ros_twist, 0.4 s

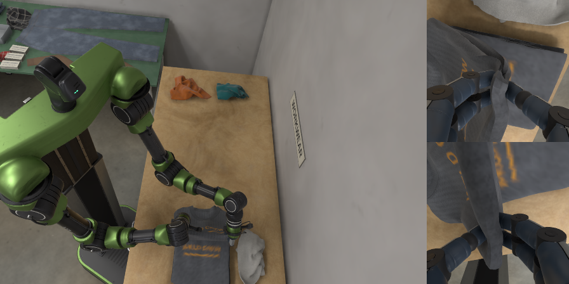R 427 52 1047, -2 3 -100, 33 -94 -3, 3, tips 0 -16 145, 12 4 146, -12 5 148. L 615 151 1047, -2 3 -100, 57 -82 -3, 3, tips 0 13 144, 12 -9 146, -12 -7 146. Base. Camera 660 -343 2432, -21 53 -82, 86 50 10

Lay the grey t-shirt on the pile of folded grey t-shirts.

right_twist: {linear: {x: 0.042, y: -0.063, z: -0.080}, angular: {x: -0.04, y: -0.03, z: 0.02}}
right_gripper: {position: 0.000}
right_thumb: {thumb_x: 0.000, thumb_y: 0.000, thumb_z: 0.000}
right_index: {index_x: 0.000, index_y: 0.000, index_z: 0.000}
right_middle: {middle_x: 0.000, middle_y: 0.000, middle_z: 0.000}
left_twist: {linear: {x: 0.042, y: -0.061, z: -0.083}, angular: {x: -0.06, y: -0.05, z: 0.00}}
left_gripper: {position: 0.000}
left_thumb: {thumb_x: 0.000, thumb_y: 0.000, thumb_z: 0.000}
left_index: {index_x: 0.000, index_y: 0.000, index_z: 0.000}
left_middle: {middle_x: 0.000, middle_y: 0.000, middle_z: 0.000}
cmd_vel: {linear: {x: 0.000, y: 0.000}, angular: {z: 0.000}}
